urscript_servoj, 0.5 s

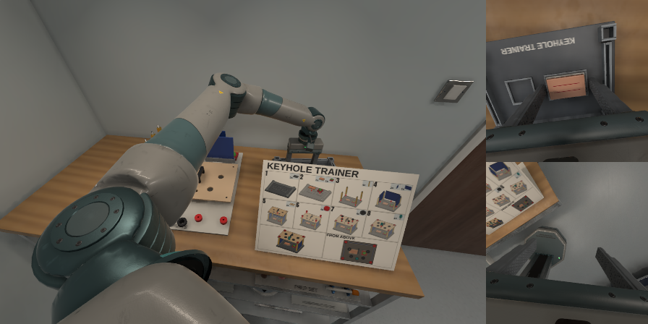R joints 131 47 -99 115 -56 97 -112, 467 -234 415, 0 0 -100, 0 -100 0, 128. L joints 94 38 -117 72 -79 68 -103, 712 348 34, -1 0 -100, -72 69 0, 94. Torso joints 745. Base. Head 47 41. Camera 113 62 628, 51 56 -66, 74 -68 0
servoj([2.2844, 0.8237, -1.7289, 2.0071, -0.9796, 1.7011, -1.9561]) # right
rq_move(0) # right
servoj([1.6369, 0.6719, -2.0421, 1.2638, -1.3752, 1.1789, -1.7948]) # left
rq_move(68) # left
set_torso([0.745])
set_base([0.000, 0.000, 0.0000])
set_head([0.8279, 0.7155])

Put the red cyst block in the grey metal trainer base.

servoj([2.2852, 0.8232, -1.7285, 2.0083, -0.9789, 1.7009, -1.9545]) # right
servoj([1.7178, 0.7481, -2.0326, 1.3298, -1.3658, 1.2482, -1.7950]) # left
set_base([0.000, 0.000, -0.0002])
